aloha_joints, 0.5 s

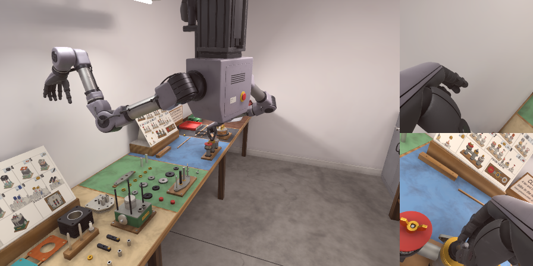R joints -31 54 108 37 -35 16, 359 -479 952, -1 0 -100, 100 10 -1, 6, tips 14 34 124, 21 57 125, 5 53 124, -11 40 60, -27 37 54. L joints 56 27 95 28 -114 3, 592 424 1370, 0 0 -100, -100 0 0, 96, tips 15 12 123, 26 -105 124, 5 -106 125, -16 -106 122, -40 -102 103. Torso joints 789. Base. Camera -585 944 1618, 56 -75 -35, -80 -60 0
[0.983, 0.464, 1.666, 0.481, -1.992, 0.048, 1.00, 0.015, 0.012, 0.123, 0.026, -0.105, 0.124, 0.005, -0.106, 0.125, -0.016, -0.106, 0.122, -0.040, -0.102, 0.103, -0.547, 0.939, 1.888, 0.651, -0.609, 0.283, 0.06, 0.014, 0.034, 0.124, 0.021, 0.057, 0.125, 0.005, 0.053, 0.124, -0.011, 0.040, 0.060, -0.027, 0.037, 0.054, 0.789, 0.000, 0.000, 0.000]

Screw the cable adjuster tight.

[0.984, 0.461, 1.664, 0.478, -1.992, 0.046, 1.00, 0.015, 0.012, 0.123, 0.026, -0.105, 0.124, 0.005, -0.106, 0.125, -0.016, -0.106, 0.122, -0.040, -0.102, 0.103, -0.333, 0.513, 1.883, -0.106, -1.223, 1.190, 0.00, 0.016, 0.048, 0.120, 0.020, 0.050, 0.123, 0.005, 0.049, 0.122, -0.011, 0.041, 0.057, -0.027, 0.039, 0.052, 0.789, 0.000, 0.000, 0.000]
